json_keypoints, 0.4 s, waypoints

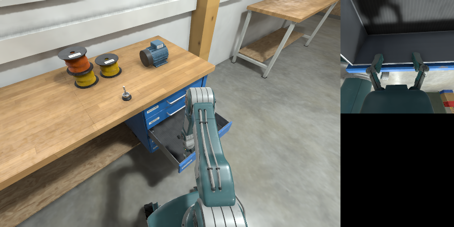R 415 -132 93, -16 -6 -98, 37 -93 -1, 56. Base. Camera 17 129 1028, 63 -21 -75, -31 -95 0
{"arm": {"points": [435.2, -125.4, 211.6, 401.6, -97.1, 93.6, 429.3, -167.5, 93.2]}, "base": [0.0, 0.0, 0.000]}

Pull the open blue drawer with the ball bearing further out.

{"arm": {"points": [409.0, -135.1, 211.1, 375.6, -106.8, 93.2, 402.9, -177.6, 92.8]}, "base": [0.6, 0.0, 0.000]}
